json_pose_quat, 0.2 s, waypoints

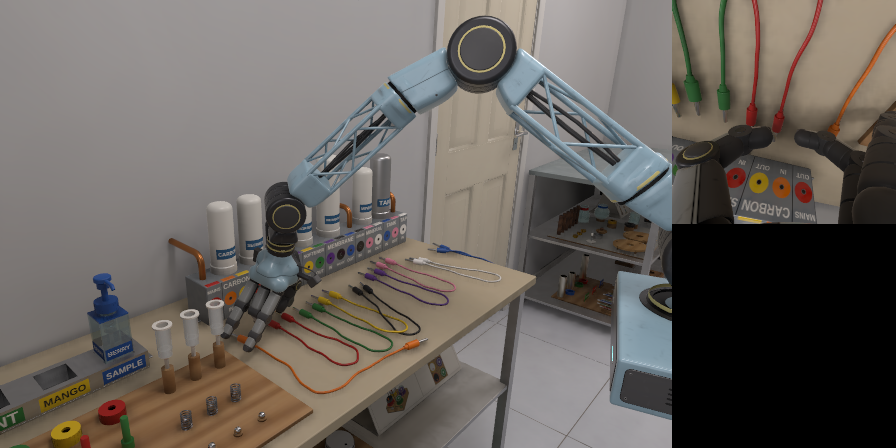R 845 136 840, 20 -8 -98, 7 100 -7, 26, tips 0 -26 158, 30 122 159, 0 23 160, -30 122 159. Base. Camera 244 987 1415, 43 -84 -33, -89 -46 0
{"arm": {"position": [0.845, 0.136, 0.840], "rotation": [0.103, 0.031, 0.993, -0.038], "gripper": 0.026, "thumb": [0.000, -0.026, 0.158], "index": [0.030, 0.122, 0.159], "middle": [0.000, 0.023, 0.160], "ring": [-0.030, 0.122, 0.159]}, "base": [0.000, 0.000, 0.000]}

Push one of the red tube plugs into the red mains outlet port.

{"arm": {"position": [0.847, 0.134, 0.834], "rotation": [0.102, 0.053, 0.993, -0.041], "index": [0.030, 0.125, 0.156], "middle": [0.000, 0.023, 0.161], "ring": [-0.030, 0.125, 0.156]}}
